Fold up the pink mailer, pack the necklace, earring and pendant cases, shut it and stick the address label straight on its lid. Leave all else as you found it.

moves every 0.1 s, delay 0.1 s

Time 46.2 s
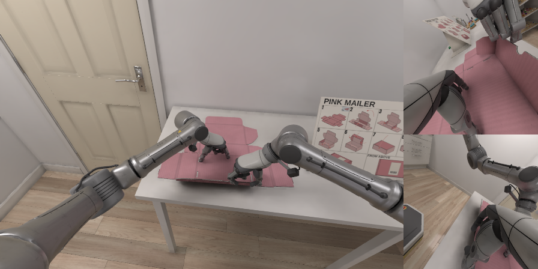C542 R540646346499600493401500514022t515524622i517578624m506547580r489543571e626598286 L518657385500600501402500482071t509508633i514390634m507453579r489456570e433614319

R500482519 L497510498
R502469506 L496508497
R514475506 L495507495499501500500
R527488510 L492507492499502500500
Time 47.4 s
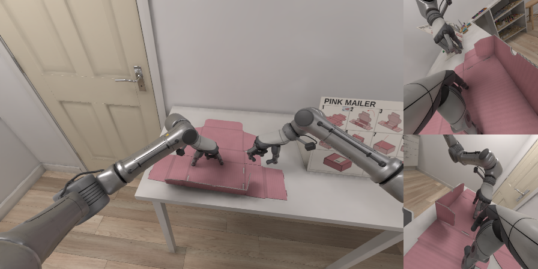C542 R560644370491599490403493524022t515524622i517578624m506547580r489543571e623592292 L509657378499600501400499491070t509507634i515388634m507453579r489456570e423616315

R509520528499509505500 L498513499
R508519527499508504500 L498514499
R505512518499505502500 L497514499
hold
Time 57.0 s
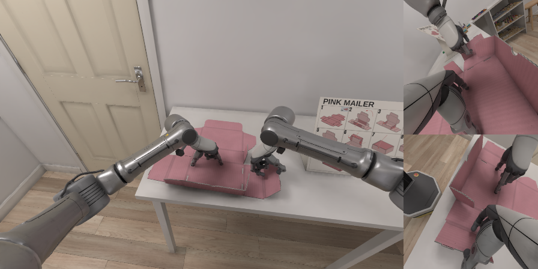C542 R567648359553580474425559529028t514518623i517578624m506547580r489543571e618586302 L509657379500600502400500491072t509509633i515390635m507453579r489456570e424616317

Rt503518496
Rt503518496
Rt503519496
R497503501499500500500
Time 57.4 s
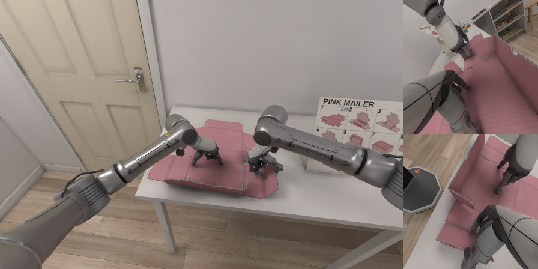C542 R566648359557578474427562529026t515520622i517578624m506547580r489543571e615585304 L509657379500600502400500492072t509509633i515389634m507453579r489456570e424616317

Rt504519496
Rt503519496
hold
Rt503519497
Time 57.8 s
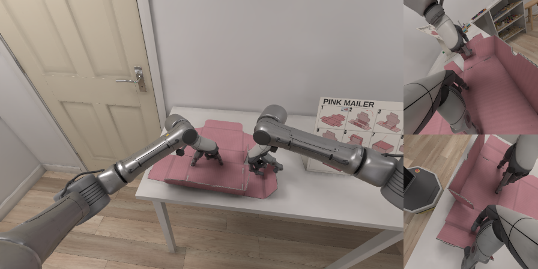C542 R566647359557578474428563528024t515522622i517578624m506547580r489543571e615585305 L509657379500600502400500492072t509509633i515389634m507453579r489456570e424616317

hold
Rt503519497
hold
R501503500500500505500
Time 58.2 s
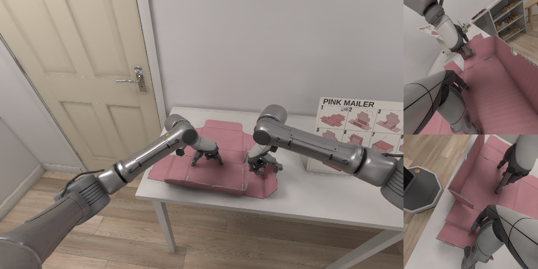C542 R566647359557578474428563529023t515523622i517578624m506547580r489543571e615585305 L509657379500600502400500492072t509509633i515389634m507453579r489456570e424616317

R510494498502500518500t504519496
R521490496505499529500
R533502494506499532500
R537516493505500530500t500502499
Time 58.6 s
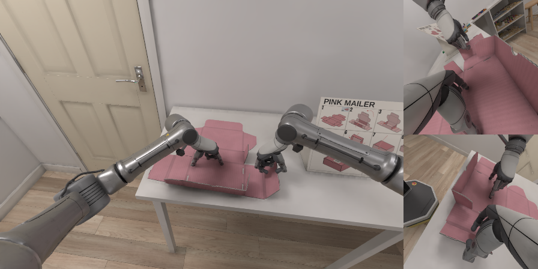C542 R573646357527594480410532531006t518541619i517578624m506547580r489543571e630586290 L509657379500600501400500491072t509509633i515389634m507453579r489456570e424616317

R531526495505501530500t498487503
R520529498507501531500t497484504
R507524501512500530500t498486503
R498517503515501525500e498528475
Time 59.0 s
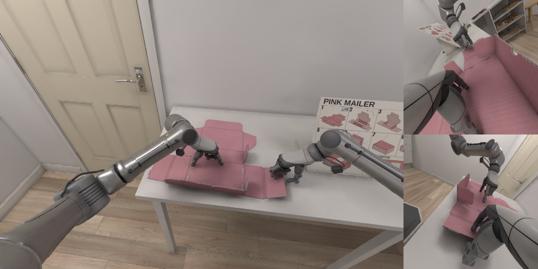C542 R581656356487599489406492532018t516528622i517578624m506547580r489543571e635594276 L509657379500600501400500491072t509509633i515389634m507453579r489456570e424616317

R491509504509501513500
R487503503503501503500
R484502503
R484499502500500500500
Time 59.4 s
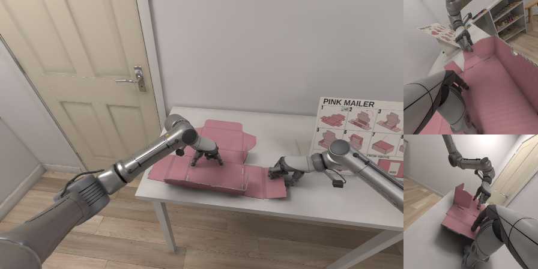C542 R577658358471596501409472531022t515524622i517578624m506547580r489543571e634602270 L509657379500600501400500491072t509509633i515389634m507453579r489456570e424616317

R483490502502500500500
R483479502503501500500
R483469502
R480463504
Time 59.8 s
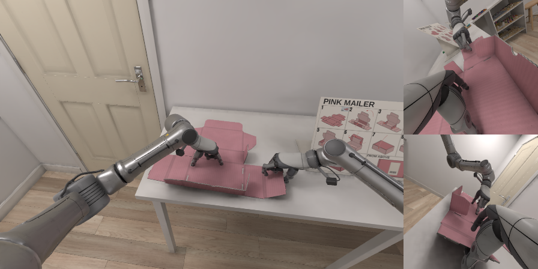C542 R570652359471595504410471531023t515524622i517578624m506547580r489543571e634601270 L509657379500600501400500491072t509509633i515389635m507453579r489456570e424616317

R472460506
R463462507
R455468509e490491524
R449476510
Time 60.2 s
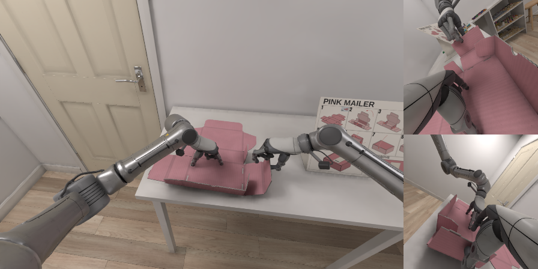C542 R556635361471596504409471531024t515522623i517578624m506547580r489543571e634597276 L509657379500600501400500491072t509509633i515389635m507453579r489456570e424616317

R447487510t500502499
R453495509
R472499506
R492496500501500499500t500499500i500502500
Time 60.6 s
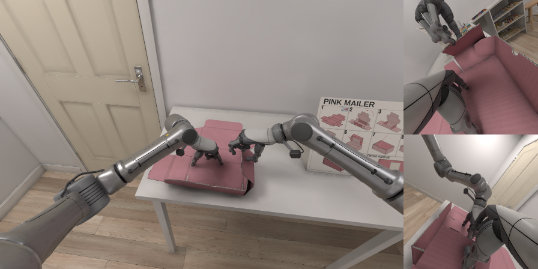C542 R536630365471596504409471531023t515523622i517578624m506547580r489543571e626596287 L509657379500600501400500491072t509509633i515389634m507453579r489456570e424616316

R503484491502501494500t499495501i499506500
R505473486503502491500t498490505i499509504
R503471491502501494500t497484508i500508506
R500476498t496484509i500507509
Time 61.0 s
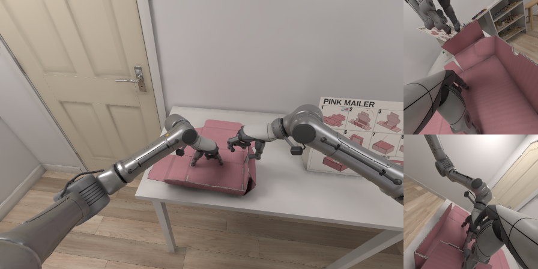C542 R537622361480598507408478532034t514516625i516585626m506547580r489543571e628592288 L509657379500600502400500491072t509509633i515389634m507453579r489456570e424616317

R494487503t497488507i500507507
R488498504498503499500t498493504i500509505 L496513499t500498501
R485508505496514495500t499495501i500513502 L496503499t500499500i501501500
R484513506495523492500t499495500i500511501 L492493503498501499500t500496500i501505501m500500501r500500501
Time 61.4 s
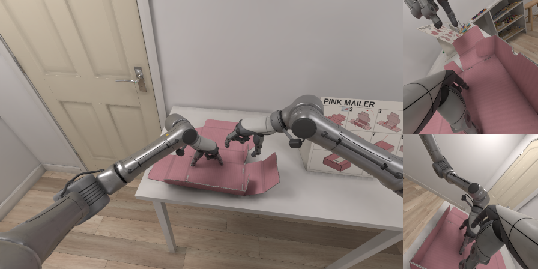C542 R535618362482598506409481536054t511501634i516596635m506547580r489543571e628589290 L509657378500600501400500492071t509508634i515389634m507453579r489456570e424616316

R483513506495527492500t499495500i500507500 L479488514496502497500t501494500i501509501
R483514504496526492500 L466487525495503495500t501491500i500511501
R485520503496523493500t500499500 L462488529494503494500t501490500i500511500
R490530503497518494500 L462489530493503494500t502490498i500510497
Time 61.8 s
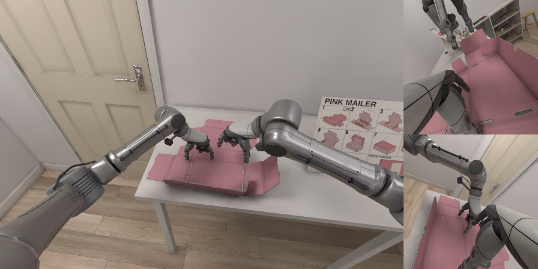C542 R529624363496600502428495569064t510496634i516606636m506547580r489543571e620594294 L499653385504600495400504495057t510500634i516400636m507453580r489456571e421611318

R495543501499509496500 L464489530493503494500t502489495i500511493
R499552499 L465493528494502495500t502489492i500510491
R501555498 L468505522496501496500t503490490i501510491
R501550498 L474513514498501498500t502490493i501509495
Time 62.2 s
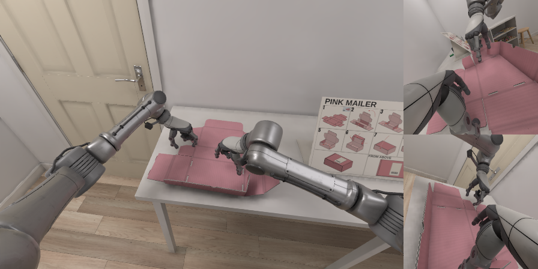C542 R527644364500600499437500577064t510496634i516606635m506547580r489543571e613604292 L484650398513598484401513497036t513486628i516414627m507453580r489456571e422600325

R501536498 L485509506t501492496i500504497
R500523498 Lt500499499i500503499
R500515498 Li500502500
R501514498 Lt500502500
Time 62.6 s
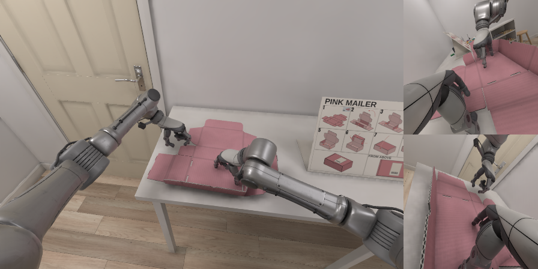C542 R527657364500600501436499577064t510496634i516605636m506547580r489543571e610612287 L478653401514598483401514498026t515479622i517421623m507453580r489456571e425597328

R502516498499501500500 Lt500499500
R502518498i501501500 L501501500t501496500
Lt500496499i501505498m500500499
Rt500502501 Lt500500501i500500499m499500500
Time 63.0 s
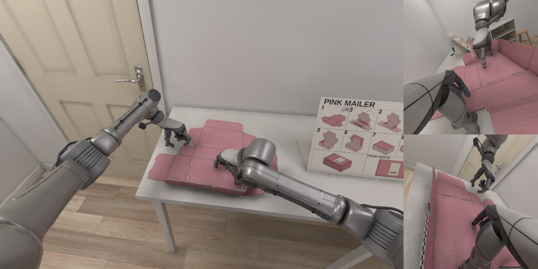C542 R527657366500600501436499577065t509495633i516605636m506547580r489543571e610612289 L478654401514598483401514498024t515478622i517423624m507453580r489456571e426597330

Rt500503501 Lt500499500i500499500m499500500
Ri501503500 Lm500500501
Ri501503499
Ri501504499
Rt500505501i501498500 L501501501
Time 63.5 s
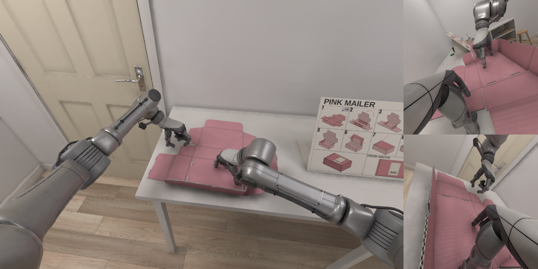C542 R527657366500600501436499577065t509495634i516604636m506547580r489543571e609612289 L478654402514598483401514498023t515477622i517423623m507453581r489456571e426597330

Rt500510501i500492501m501500497r500500498
Rt500511501r500500497
Rt500510501i500493501m500500496r500500497
Rt500508501i500496501m500500497r500500497
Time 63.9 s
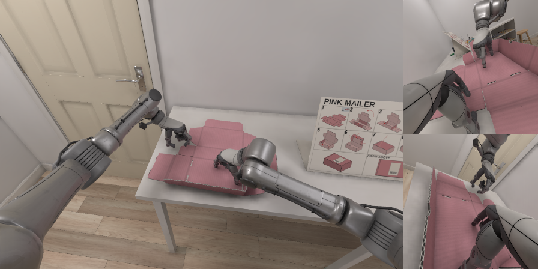C542 R527657366500600501436499577065t509494633i516604636m507547578r489544569e610612289 L479654402514598483401514498023t515477622i517423623m507453581r489456571e426597330

Rt500506501i500498501m500500497r500500497
R503519497m500500497r500501498 L503507500
Rt500505501i500499500m500500499 L507517500
R503520497i501500500m500500501r500500501 L508518500
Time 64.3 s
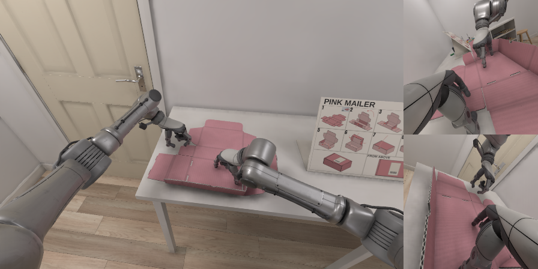C542 R527657366500600501436499577065t509494633i516604636m507547574r489544566e610612289 L479655402514598483401514498023t515477622i517423623m507453581r489456571e427597330

Rt501504501m500500503r500500502 L508512500500501500500
R503521497r500500503 L508505499
Rt500503501m500500502 L508504498t500500501
Rm500500502 L507504499
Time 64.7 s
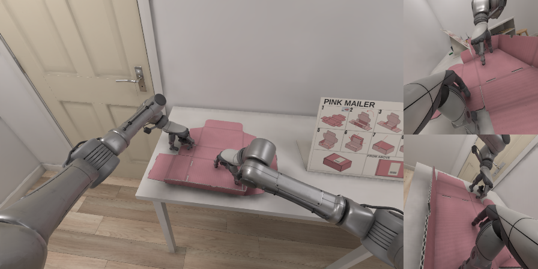C542 R527657366500600501436499577065t509494633i516604636m507547576r489544568e609612289 L483660402514598483401514499022t515476621i517423623m507453581r489456571e432598331

Ri500501500r500499501 L507504499
L506502499500500503500
Rt501505501i501499500 L506500499501500507500t500497502
Rt501507501i501498500m500500499r500500499 L506496499502500511500
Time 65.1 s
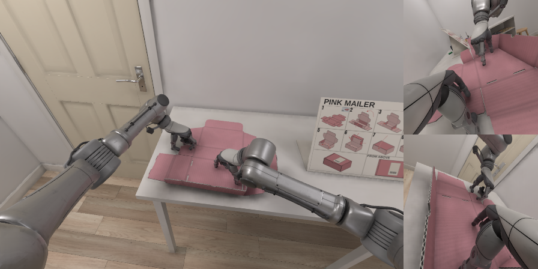C542 R527657366500600502436499577065t509494633i515604636m507547578r489544569e610612289 L484660402511598484401511499025t515479622i517423623m507453581r489456571e433598331

Ri501497500m500500497r500501498 L507492499503500516500t501494501
Ri501498501 L508490499503500518500
Rt501506501i501499501r500501498 L509489498504500519500t502492499
Rt500505501r500500499 L510490498504500519500t502491498
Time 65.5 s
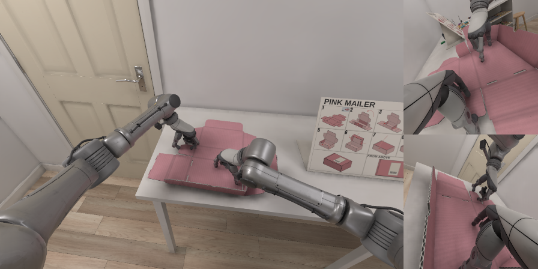C542 R527657366500600502436499577066t509494633i516604635m507547575r489544567e610612289 L485657401490599488401489499027t514481624i517423623m507453581r489456571e432597331

Ri501500500m500500501r500500501 L511492498504500519500
L513492498504500519500t502490497
Rt500504501m500500502 L514494498503499519500t502489497
Ri500501500m500500502r500499501 L511496498502500514500
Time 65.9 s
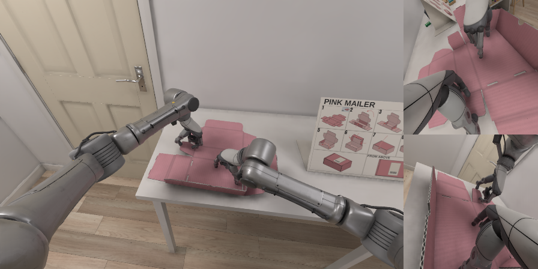C542 R527657366500600502436499577066t509494633i516604636m507547576r489544568e610612289 L488653401462592494408462497026t514480624i517423623m507453581r489456571e437594334

Rr500499501 L507499499501500506500t502488496
Lt503487496
Rm500500501r500500501
Ri501501500 Lt503486497
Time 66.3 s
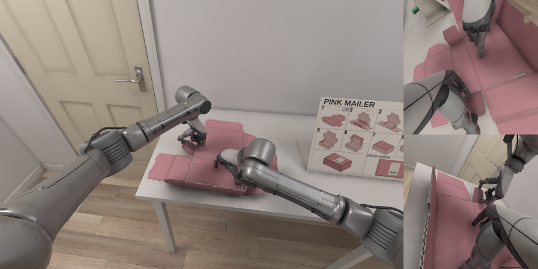C542 R527657366500600501436499577065t509494633i515604636m507547578r489543569e610612289 L489651400450587495413450496026t515480622i517423623m507453581r489456571e442592335

Rt500503501 L503502500500500499500
Rr500500501 L495498501498500491500t503485497
L483493504496500480500
Rt500504501i501500500 L473503506494500468500
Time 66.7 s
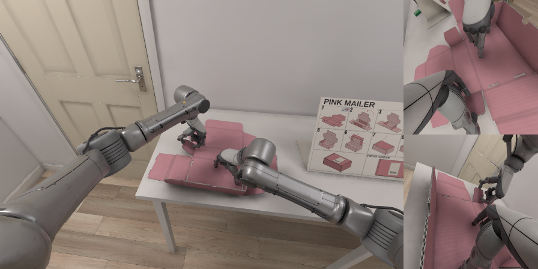C542 R527657366500600501436499577065t509494633i516604636m507547578r489544570e609612290 L488650401455589495411455497022t515476621i517423623m507453581r489456571e439592335

Rt500506501i500498501m500500499r500500499 L469519507492500459500t501497500
Rt500506501i500497501m500500498r500500498 L478524506497500458500t499508502
R503521497m500500497r500500497 L493519504504499462500t498510503
Rt501510502i501494501m500500497r500500497 L505511502505498475500t498509502
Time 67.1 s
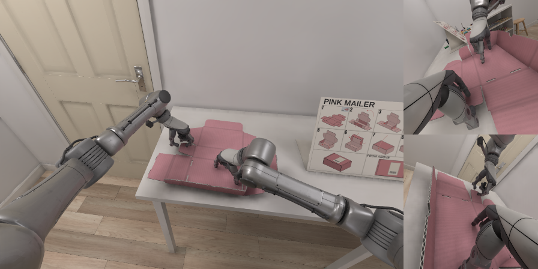C542 R527657366500600501436499577065t509494633i516604636m507547577r489544569e610612289 L480656402508599487400508499013t517467620i517423623m507453581r489456571e428598330

Rt501513502i501491501m500500497r500500497 L511505499503499490500
Rt501514502m500500497r500500497 L514501498501500498500
Rt501514502m500500497r500501497 L514501497
Rt501513501i501492501m500500497r500501497 L514496498499500504500
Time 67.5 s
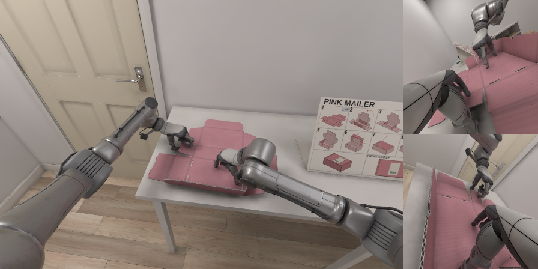C542 R527657366500600501436499577065t509494633i516604636m507547574r489544565e610612289 L484658402530595492405530499022t515476622i517423623m507453581r489456571e427603327

Rt501511501i501493501m500500497r500501497 L515488498499500508500
Rt501510501i501494501m500501497r500501498 L518482498500500511500
Rt501508502i501496501m500501499r500501499 L521480497500500513500
Rt500507502i500498501m500501501r500500501 L526483496500500513500e508489509
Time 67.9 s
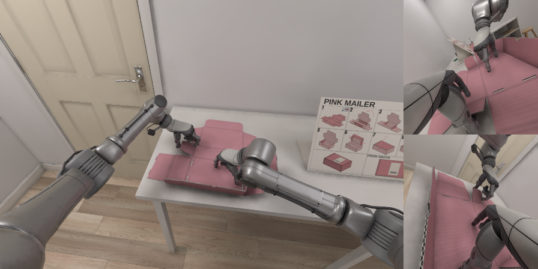C542 R527657366500600502436499577066t509494633i516604636m507547570r489545562e610612289 L491654401520598492402520499023t515477622i517423623m507453581r489456571e428602327

Rt500506501m500500503r500500503 L531488495500500513500
Ri501499500m500499504r500499504 L532496495500500510500
Rt501508501i501497500m500499504 L532503495500500505500t500498500
Rt501509502i501495501m500500501r500500501 L529511495500500502500
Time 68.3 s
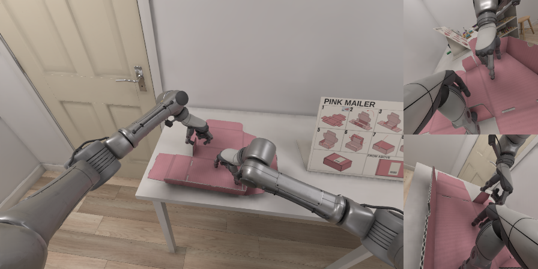C542 R527657366500600502436499577066t509494633i515604636m507547572r489545564e609612289 L502648399502600492400502499023t515477622i517423623m507453581r489456571e434598331

Rt501508502i501497501r500500499 L525516495
Rt500506502 L518518497
Rt500505501i500499500r500500501 L512518498
Rt500506501i500498500m500500501 L506513500
